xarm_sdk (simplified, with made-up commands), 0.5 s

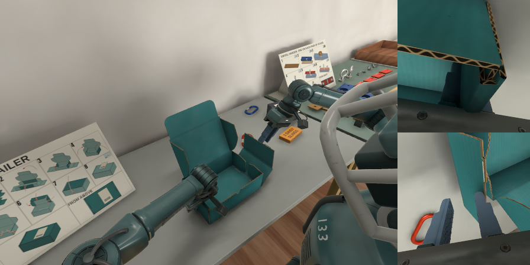R 447 -205 143, 24 42 -87, -3 90 43, 29. L 458 120 20, 32 -1 -95, 3 100 1, 9. Base. Camera 81 313 633, 69 -43 -59, -59 -80 -10
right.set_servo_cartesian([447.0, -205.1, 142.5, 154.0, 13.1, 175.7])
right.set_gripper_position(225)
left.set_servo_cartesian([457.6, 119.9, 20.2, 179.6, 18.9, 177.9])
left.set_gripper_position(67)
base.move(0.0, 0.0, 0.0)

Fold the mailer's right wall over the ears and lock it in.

right.set_servo_cartesian([449.6, -136.3, 142.1, 159.3, 10.1, 176.3])
right.set_gripper_position(727)
left.set_servo_cartesian([457.5, 119.7, 20.2, 179.5, 19.0, 177.7])
left.set_gripper_position(0)
base.move(-0.1, 0.0, 0.0)
